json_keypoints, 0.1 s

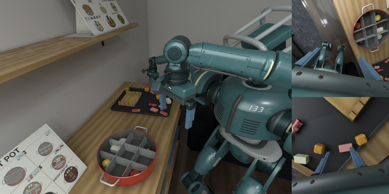R 16 -767 97, 9 1 -100, 2 -100 -1, 53. L 413 -52 402, 0 0 -100, 0 -100 0, 110. Base. Camera 701 256 725, -44 -73 -52, -84 54 -6
{"right": {"points": [5.6, -767.4, 216.6, 15.5, -730.0, 97.2, 16.7, -803.1, 96.8]}, "left": {"points": [413.1, -51.7, 522.0, 413.2, -116.7, 402.0, 413.2, 13.3, 402.0]}, "base": [0.0, 0.0, 0.000]}

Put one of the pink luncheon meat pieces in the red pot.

{"right": {"points": [-13.5, -781.7, 214.6, -3.0, -744.7, 95.2, -3.0, -817.8, 94.9]}, "left": {"points": [413.3, -51.7, 521.9, 413.4, -116.7, 401.9, 413.4, 13.3, 401.9]}}
